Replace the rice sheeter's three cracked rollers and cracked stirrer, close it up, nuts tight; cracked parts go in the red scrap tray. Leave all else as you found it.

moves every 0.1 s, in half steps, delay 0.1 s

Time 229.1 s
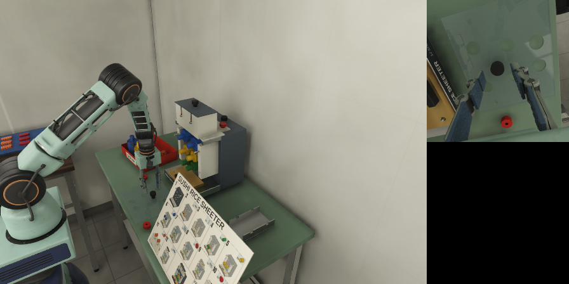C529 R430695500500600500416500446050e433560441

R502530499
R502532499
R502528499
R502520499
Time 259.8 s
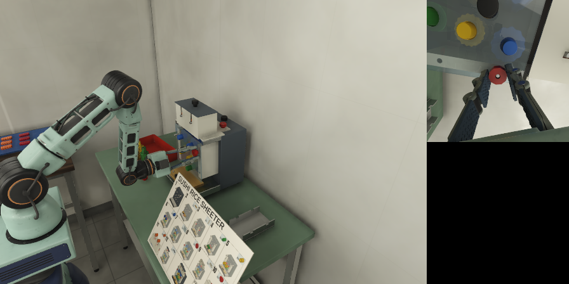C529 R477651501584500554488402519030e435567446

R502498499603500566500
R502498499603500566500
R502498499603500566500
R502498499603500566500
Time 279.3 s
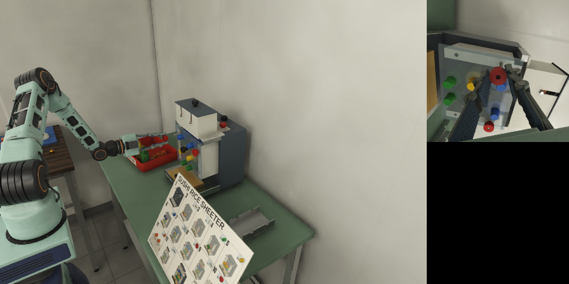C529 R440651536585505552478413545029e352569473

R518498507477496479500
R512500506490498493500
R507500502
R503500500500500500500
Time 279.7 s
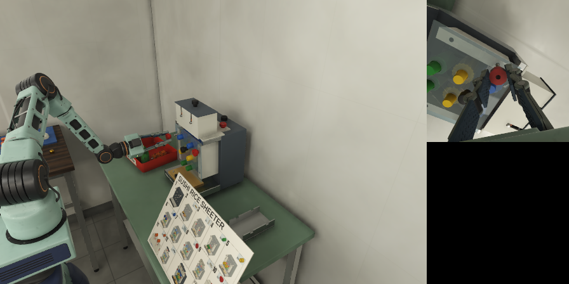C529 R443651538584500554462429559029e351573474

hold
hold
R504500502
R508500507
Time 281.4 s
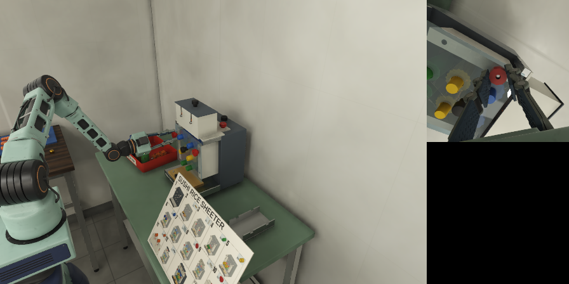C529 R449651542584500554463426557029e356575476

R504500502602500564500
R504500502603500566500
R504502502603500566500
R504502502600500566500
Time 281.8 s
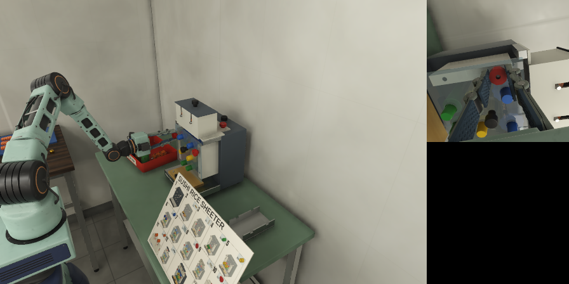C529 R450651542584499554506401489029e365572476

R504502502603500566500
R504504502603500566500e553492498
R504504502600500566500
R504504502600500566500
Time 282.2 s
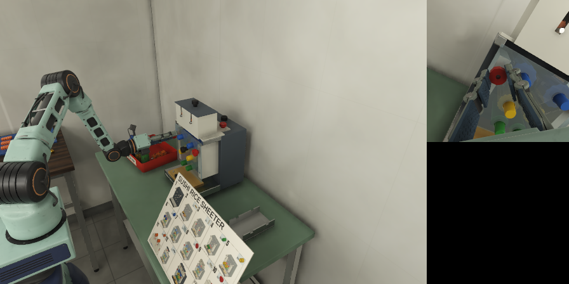C529 R450651542584499554546448428029e376570476

R504506502601500567500
R502506503604500568500
R502506503601500567500
R504506505600498566500e557502493
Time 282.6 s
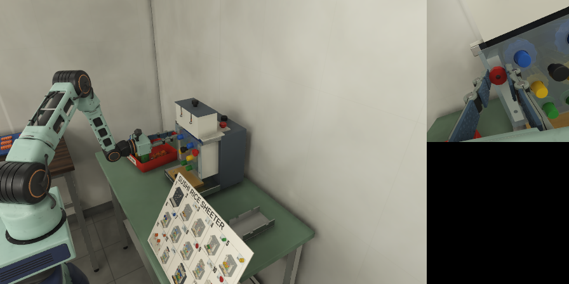C529 R450651542584499554551533421029e385569475

R504504505601498567500
R502504506601498567500
R502504506601498567500
R502504506601498567500
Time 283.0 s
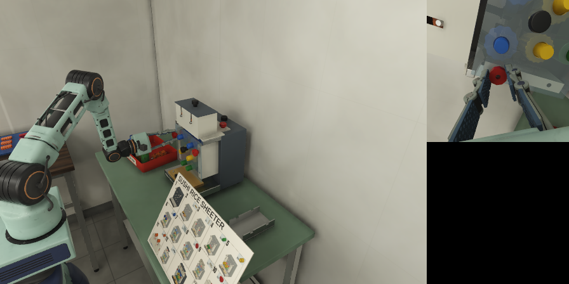C529 R450651542584499554519594473029e397570473

R502502506601498567500e559514486
R502502506600500566500
R502502506603500566500
R502500506594498560511
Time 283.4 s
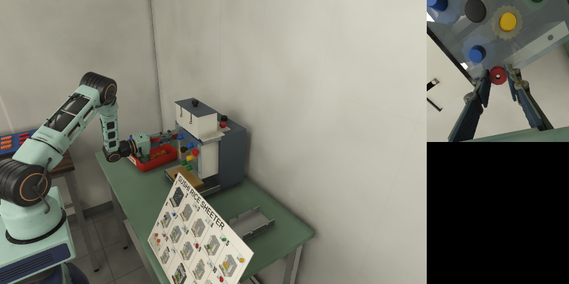C529 R450651542584500553477590537029e406572470

R502500506561498539500
R502500506523500515500
hold
R499500498494500495500
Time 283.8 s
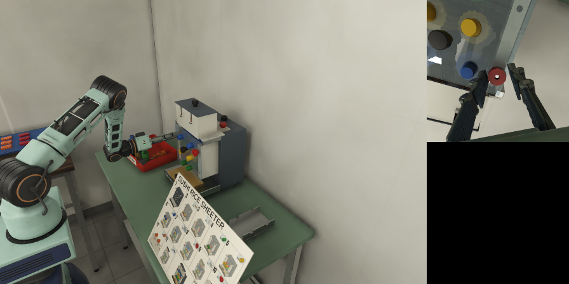C529 R450651543584500554455555571040e412574469

R499500498458498474500e484494505
R500500500421500449500
R500500500402500438500
R498500501401500436500
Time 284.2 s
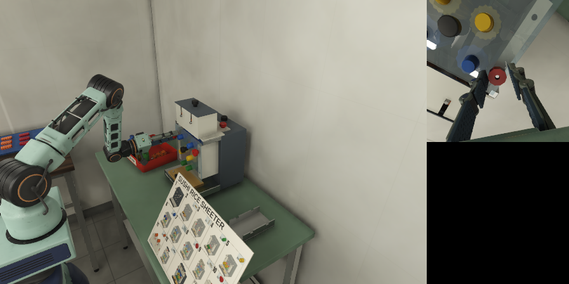C529 R450651542584499554469581549040e408573470

R499500498398500436500
R499500498398502436500
R500498500401502436500e453492510
R498500501398500436500
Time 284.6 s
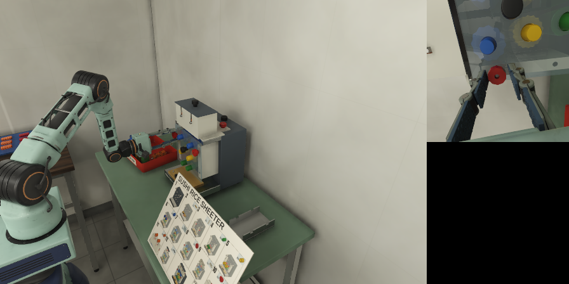C529 R450651542584499554520593470040e393569473

R500500500398500436500
R499500498400502434500
R500500500400502434500
R498502501401500436500
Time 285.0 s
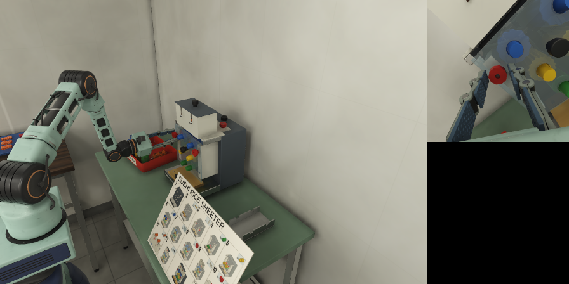C529 R450651542584499554552530420040e382569475

R499500498398500436500
R499500498398500436500e460504502
R500500500398502436500
R500502500398502436500
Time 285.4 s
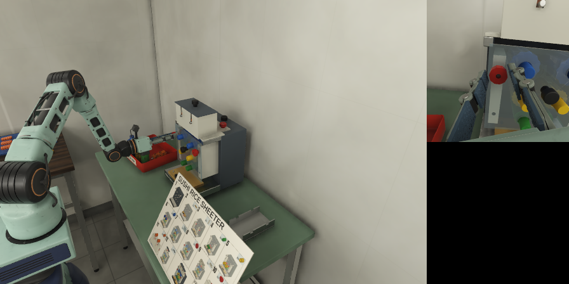C529 R450651542584499554548454425040e375570476

R498500501400500434500
R500498500400500434500
R500500500398500436500
R497500500398500436500
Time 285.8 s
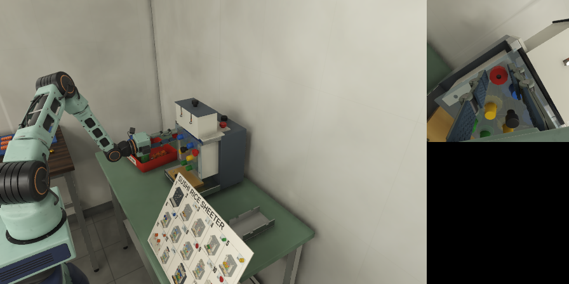C529 R450651542584499554504400493040e363573477

R499500498400500434500
R500500500406500440483
R500500500441502464500
R500500500481502487500
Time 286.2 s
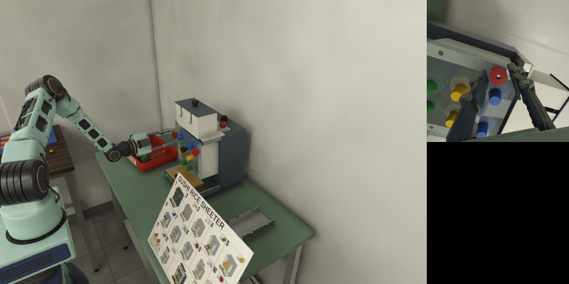C529 R450651542584500554463426557036e354577476

hold
R500500500500500500500
hold
R500500500506500505500
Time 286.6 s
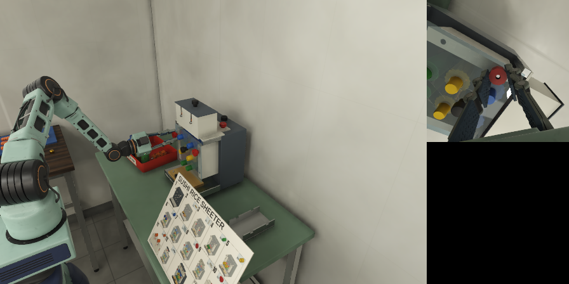C529 R450651542584499554461429559029e354577476

R500502500542500526500e526488501
R500502500579500551500
R500502500598500562500
R500502500600500566500
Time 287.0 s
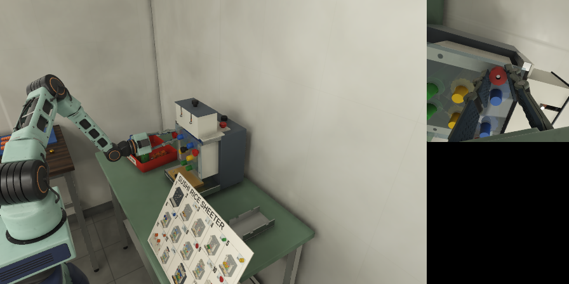C529 R450651542584499554482405526029e361574477

R502502499600500566500
R502502499603500566500
R502504499602500564500
R502504499600498566500
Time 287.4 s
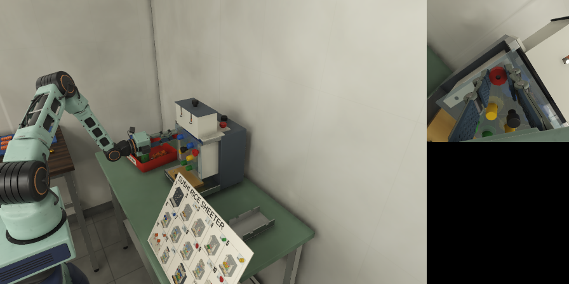C529 R450651542584499554524411462028e368571476

R500504500599500564500e552492497
R500504500600500566500
R500506500600500566500
R500506500601500567500
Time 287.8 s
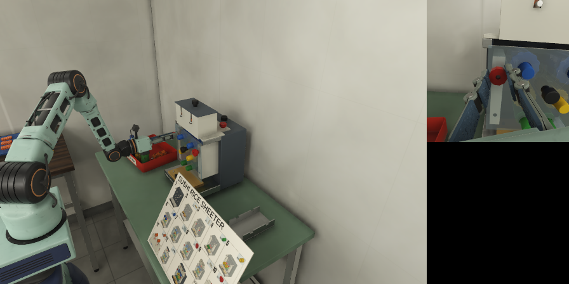C529 R450650542584499554554490416028e381569475

R498506501599498564500
R498506501599498564500
R500506503598498567500
R500504503600498566500e556502489
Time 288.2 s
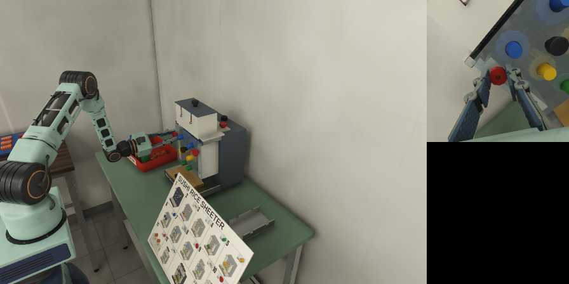C529 R450651542585499553538571441028e391569474

R498504504600498566500
R498504504600498566500
R498504504600498566500
R498502504602498564500e559516486
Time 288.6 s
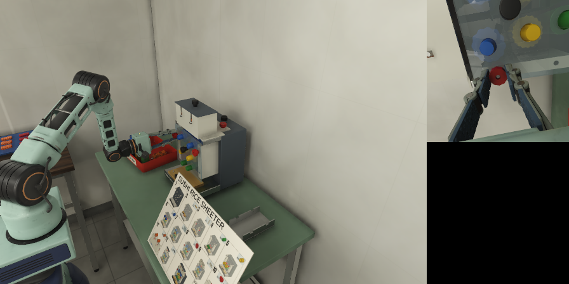C529 R451651542585499553494599510028e402571471

R498502504602498564500
R498502504594498560511
R500500503560498538500
R498500501521498512500
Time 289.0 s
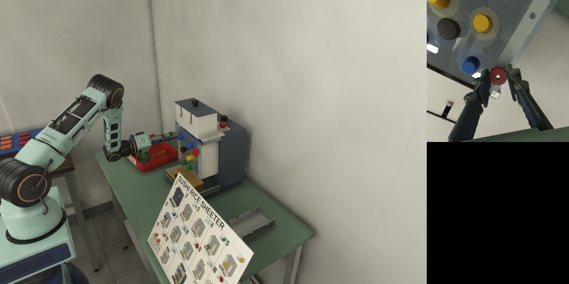C529 R450651542584500554456559568034e412574468

R500502500
R500502500500500500500
hold
hold
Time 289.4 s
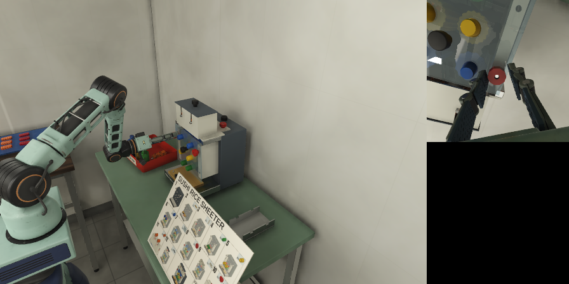C529 R450651542584500554455555571040e413574468

R500500500457500472500
R500500500415500445500
R498498501401500436500e448482513
R500500500401500436500
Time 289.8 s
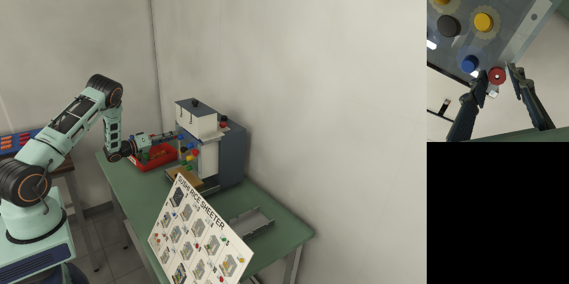C529 R450651542584499554469581550040e407573470

R502502499398502436500
R499500498398502436500
R497498500398500436500
R500500500400500434500
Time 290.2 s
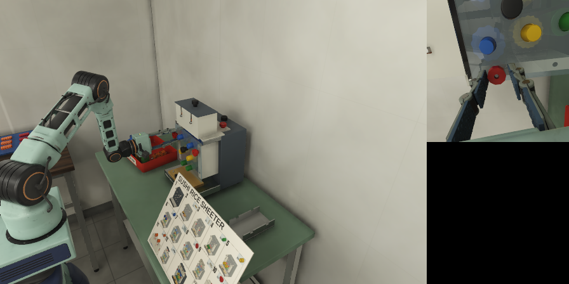C529 R450651542584499554520593470040e393569473

R500500500400502434500e455500510
R500500500398502436500
R500500500399500437500
R498500501398500436500
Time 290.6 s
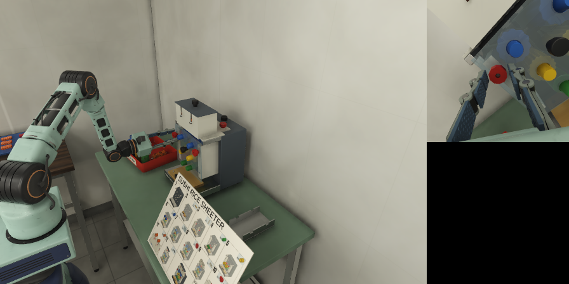C529 R451651542584500554552530420040e383569475

R499502498400500434500
R500500500401500436500
R500500500400502434500
R498500501400502434500
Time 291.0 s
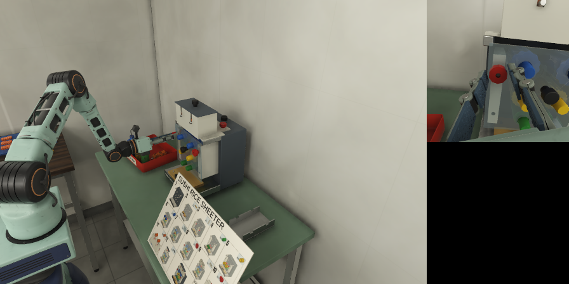C529 R450651542584500554548454425040e375570476

R498500501399500437500
R499500498398500436500e463508500
R500500497400500434500
R502500499400500434500
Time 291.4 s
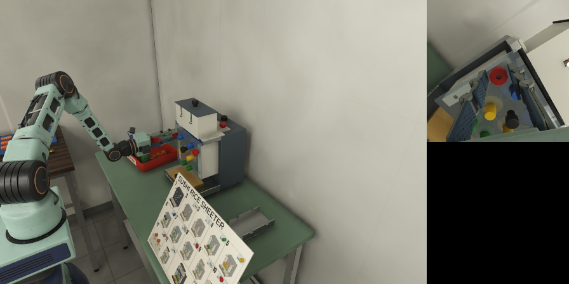C529 R450651542584500554504400493040e363573477

R498500501398500436500
R498500501406502440483
R500500500443502463500
R500500500478500487500
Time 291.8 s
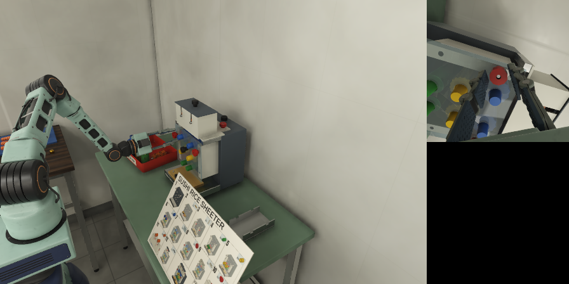C529 R450651543584499554463426556037e355577477

hold
hold
hold
R500500500508500504500
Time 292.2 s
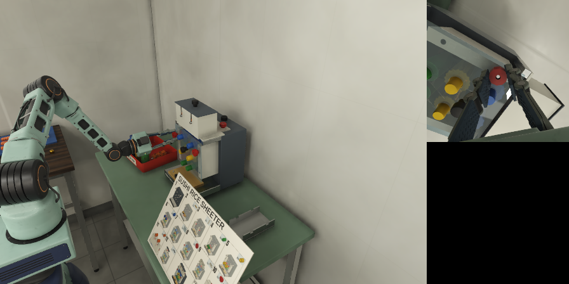C529 R450651542584500554461430560029e355577476

R500500500542500526500
R500502500579500551500
R500502500598500562500
R500502500601500567500
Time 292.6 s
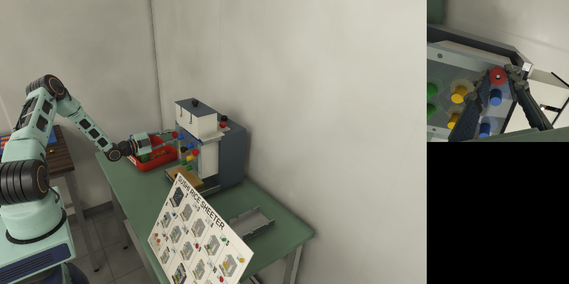C529 R450651542584499554477409535029e358575477

R500502500600500566500
R500502500600500566500
R500504500600500566500e553488498
R500504500600500566500
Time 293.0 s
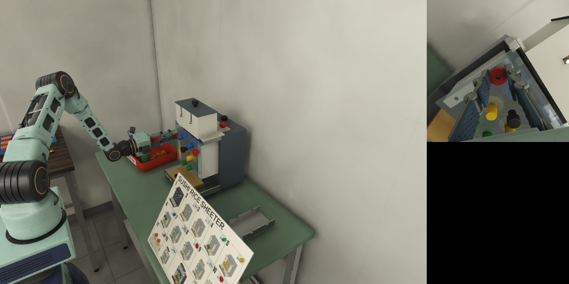C529 R450651542584499554529416454029e371571476

R500504500600500566500
R500504500600500566500
R500506500599500564500
R500506500600500566500
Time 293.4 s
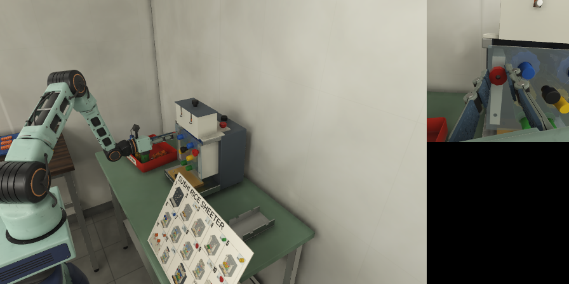C529 R451651542584499554554490416029e380569475

R498506501600500566500
R498506501601498567500e554502493
R498506501600498566500
R500504503600498566500
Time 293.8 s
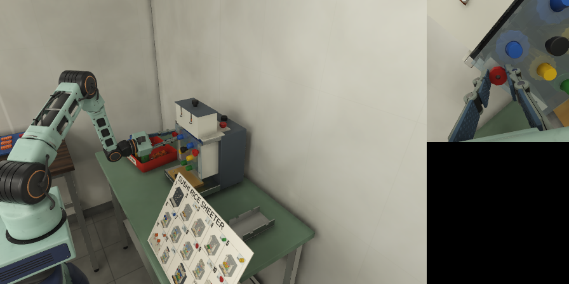C529 R451651542584499554538571441029e391569474

R500504503600498566500
R498504504600498566500
R498504504599498564500e558514487
R498504504602498564500
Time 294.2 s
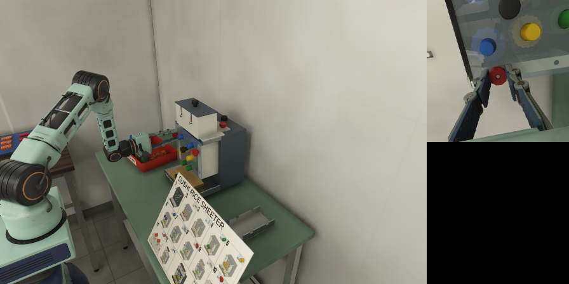C529 R451651542585499553495599510029e402571471

R498502504603498566500
R500502503593498559511
R500502503560498538500
hold
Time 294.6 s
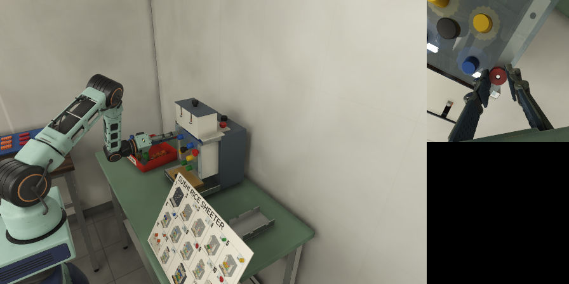C529 R451651542584499554459564565031e411574469

hold
R499500498494500495500
R500500500462500476500
R500500500427500454500
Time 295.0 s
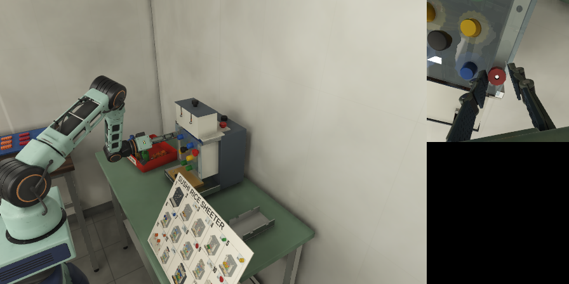C529 R451651542584499554457560568040e410574469

R498500501409500443500e454484511
R500500500407500441500
R500500500406502440500
R499498498409502440500
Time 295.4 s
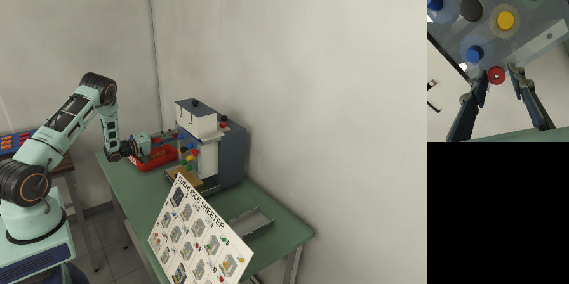C529 R451651542584500554492599513040e400571472

R498498501406500440500
R500500500407500441500
R500502500407502441500
R500502500407502441500e462500508
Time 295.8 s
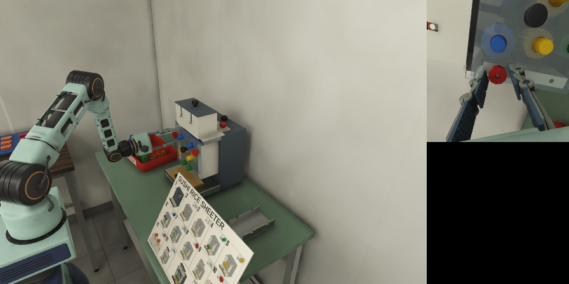C529 R451651542584499554534578448040e389569474

R500500500406500440500
R500500497407500441500
R497500500409500443500
R498500501406500440500
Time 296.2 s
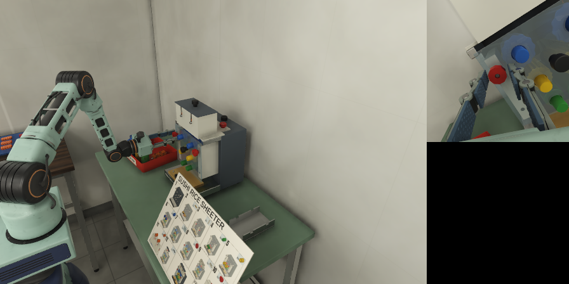C529 R451651542584500554554507416040e380569475

R500500500408500439500
R500500500408500439500
R500500500407502441500
R500500500407502441500
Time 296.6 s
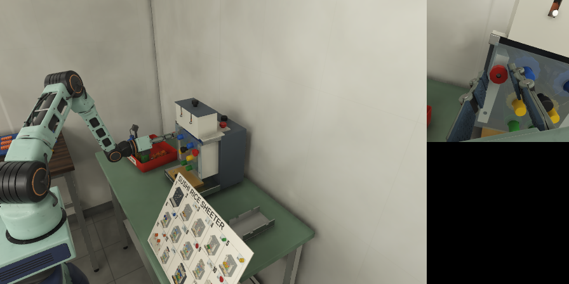C529 R451651543584499555543439433040e373571476

R500500500407500441500
R500500500407500441500e464512502
R499500498406500440500
R498500501415500445500
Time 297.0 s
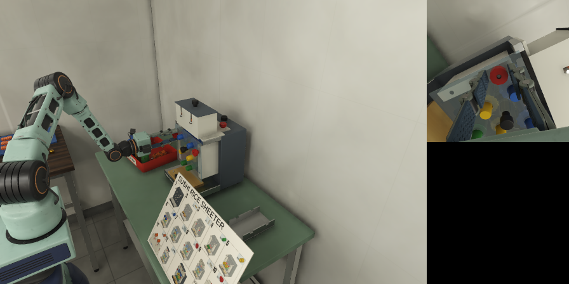C529 R451651543584500554500400500040e362574477

R498500501447500465500
R500500500481500487500
hold
hold
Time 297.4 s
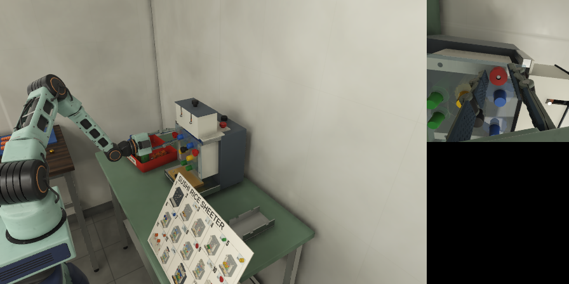C529 R451651543584499554478408532040e358575477

R500500500481500487500
R500500500459500475500
R500500500452500468500
R500500500455500469460
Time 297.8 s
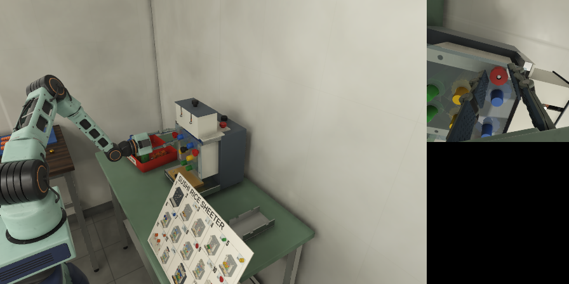C529 R451651543584500554468419549040e355577477

R500500500471502481500
hold
hold
hold
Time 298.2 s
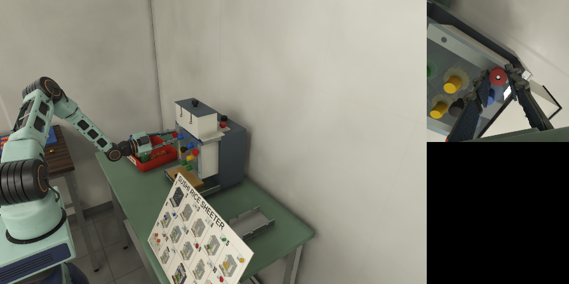C529 R450651543584499554460433562030e353578477

hold
R500500500506500505500
R500500500542500526500
R500500500579500551500e541482502
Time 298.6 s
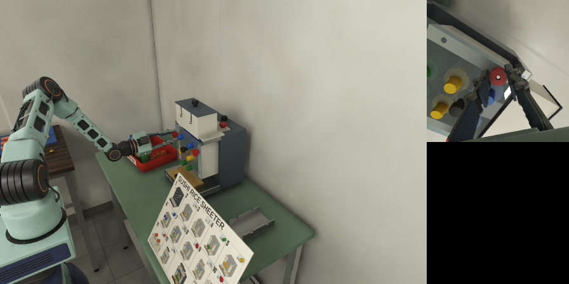C529 R450651543584500554461431561029e354577477

R502500499598500562500
R502502499599500564500
R502502499599500564500
R502502499599500564500
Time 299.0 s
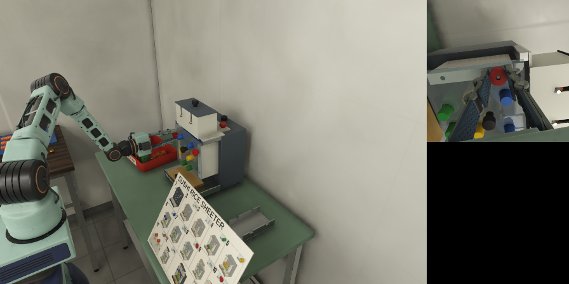C529 R450651543584499554503400493028e365573477

R500504497602500564500
R502504499603500566500
R502506499602500564500
R502506499602500564500e552496497
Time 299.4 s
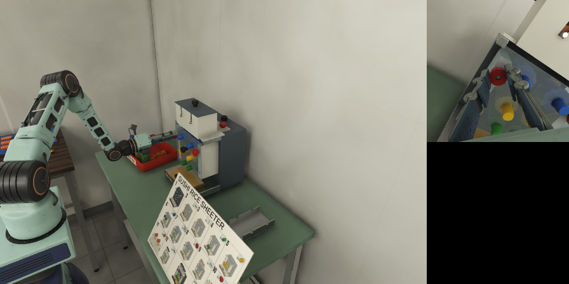C529 R451650543584499554544443430028e374570476

R500506500600500566500
R500508500599500564500
R498508501599500564500
R498508501599498564500
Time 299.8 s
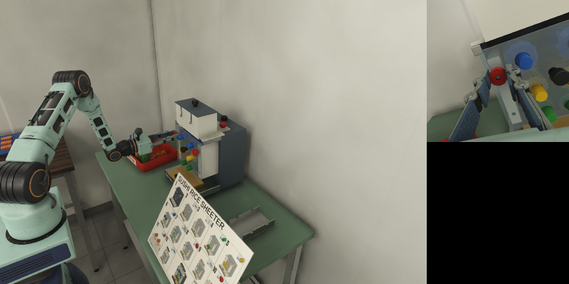C529 R451650542584499554552528419028e385569475

R500506503600498566500
R498506504600498566500e556504491
R498506504600498566500
R498506504599498564500
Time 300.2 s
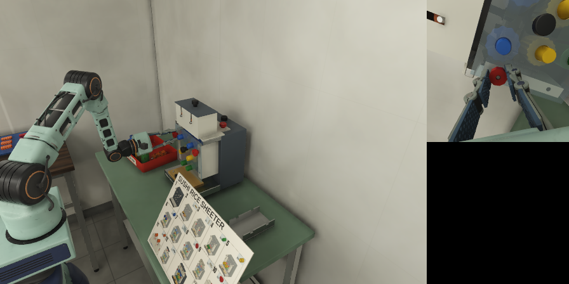C529 R451651542585499553527587460028e393569474

R498504504599498564500
R498504504597498561500
R498502504579498551500e546514489
R498502504559498536500
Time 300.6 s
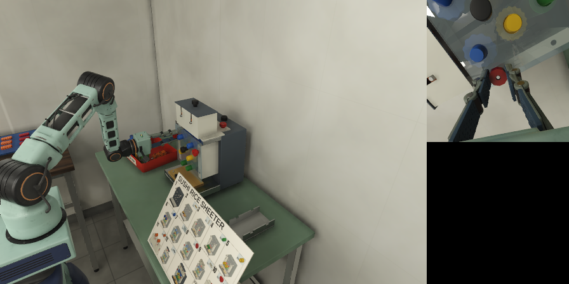C529 R451651542585500553482594530028e403571471

R498502504548498529500
R498500504546498529500
R498500504546498529500
R498500504544498527500
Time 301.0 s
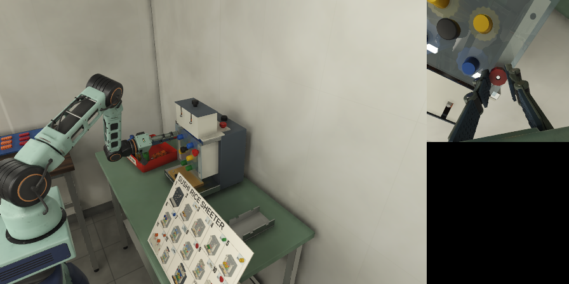C529 R451651542585500553461568562028e410573469

R498500504542500524500
R498500504535500521500
R500500503522500513500
hold
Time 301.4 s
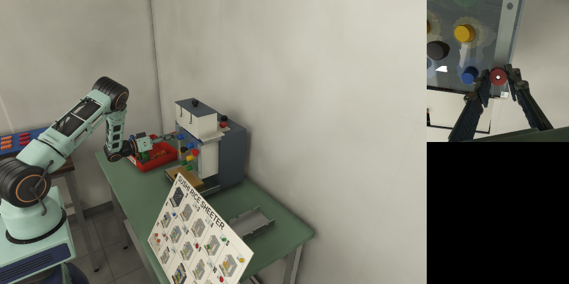C529 R451651542584500553450537579028e415575468

hold
R498500501508498504500
R498500501510498507500
hold
